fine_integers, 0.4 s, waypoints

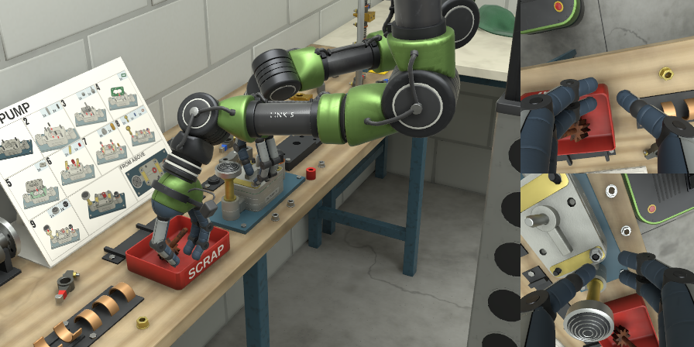R 405 62 903, 0 0 -100, -94 33 0, 23, tips 0 -21 145, 12 20 147, -12 20 147. L 373 353 892, 0 0 -100, 27 96 0, 20, tips 0 19 145, 12 -18 147, -12 -18 147. Base. Camera -284 1150 1578, 47 -75 -47, -86 -51 -3
40464,6196,90305,18136,-25610,37,2346,0,-2082,14518,1152,1979,14713,-1152,1968,14707,37251,35312,89220,-4258,-31094,4,1997,0,1883,14544,1152,-1848,14705,-1151,-1799,14698,0,0,0

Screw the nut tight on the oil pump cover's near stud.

41528,5202,89305,22886,-21541,40,2088,0,-1978,14518,1151,1851,14610,-1152,1809,14669,37226,35343,89174,-4279,-31111,-47,2008,0,1910,14552,1152,-1836,14710,-1152,-1787,14703,-13,4,-1
